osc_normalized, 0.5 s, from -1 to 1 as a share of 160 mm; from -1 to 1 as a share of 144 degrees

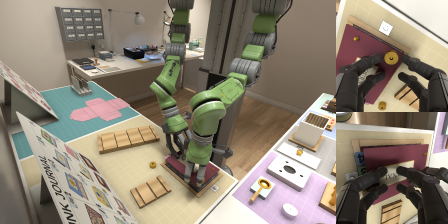R 478 137 51, 7 50 -87, 13 86 50, 15, tips 18 -15 146, 18 16 147, -18 16 147, -18 -16 146. L 535 222 46, 0 0 -100, 95 32 0, 33, tips 19 24 147, 18 -25 147, -18 -20 146, -18 20 146. Base. Camera 932 397 518, -69 -52 -49, -62 78 5

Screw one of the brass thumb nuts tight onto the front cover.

[0.000, 0.000, 0.000, 0.000, 0.000, 0.000, 0.64, 0.006, -0.002, 0.000, 0.000, 0.000, 0.000, 0.000, 0.000, 0.000, 0.000, 0.000, 0.000, 0.064, 0.099, 0.009, 0.000, -0.001, 0.413, 0.46, 0.000, 0.000, 0.000, 0.000, 0.005, -0.006, 0.000, -0.007, 0.000, 0.000, 0.007, 0.000, 0.000, 0.000, 0.000]
